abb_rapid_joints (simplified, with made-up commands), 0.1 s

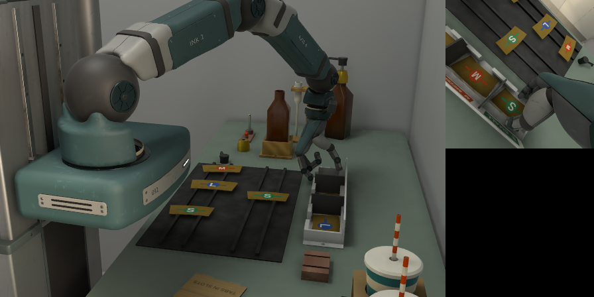R joints -64 65 62 58 -121, 361 538 31, 57 0 -82, -82 -11 -57, 32, tips 15 14 125, 15 79 125, 6 43 70. Torso joints 647. Base. Camera 474 -734 526, -27 91 -33, 96 29 0
MoveAbsJ [-64.2,64.7,62.2,57.7,-121.1], v10, fine, tool0;
g_MoveTo 32.4;
Set_thumb [14.9,13.6,124.6];
Set_index [15.0,78.5,125.2];
Set_middle [6.5,43.5,70.2];
Set_torso [647.3];
Set_base [0.0,0.0,0.0];

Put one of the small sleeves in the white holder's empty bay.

MoveAbsJ [-64.2,64.5,62.4,57.7,-121.0], v10, fine, tool0;
g_MoveTo 33.5;
Set_thumb [15.0,13.2,124.6];
Set_index [14.9,80.0,125.3];
Set_middle [6.5,43.5,70.5];
Set_base [0.1,0.0,0.0];
